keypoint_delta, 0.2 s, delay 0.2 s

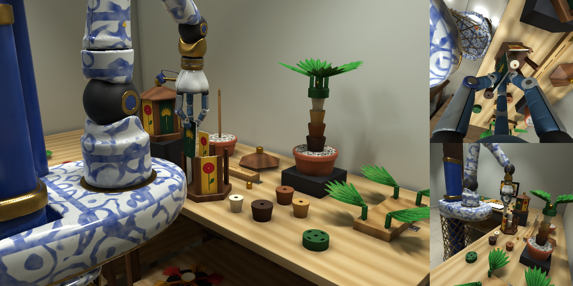R -70 264 1069, -6 100 4, 75 2 66, 0, tips 0 -9 146, 6 5 146, -6 5 146. Base. Camera 1247, -1 29 96, 100 2 0

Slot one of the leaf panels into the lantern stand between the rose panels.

R487535512508501482521501493t500516491i482488486m519487485 B500500500
